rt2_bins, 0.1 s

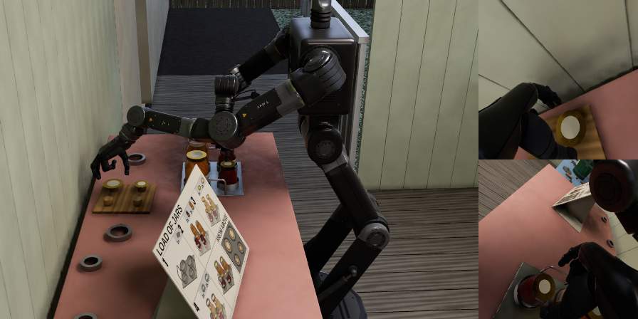R 286 61 130, 0 0 -100, 11 99 0, 49, tips 15 3 124, 15 90 125, 6 44 74, -10 41 65, -22 40 59. L 665 87 74, 0 -1 -100, -98 -19 0, 76, tips 15 -1 125, 23 -92 126, 6 -92 125, -10 -40 66, -21 -39 60. Base. Camera 354 1930 1026, -5 -90 -44, -100 5 1

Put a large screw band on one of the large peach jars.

0 128 128 128 128 128 128 126 128 128 128 128 128 128 128 128 128 128 128 129 128 128 128 128 128 128 128 128 128 53 128 128 128 128 128 128 128 128 128 128 128 128 128 128 128 128 128 128
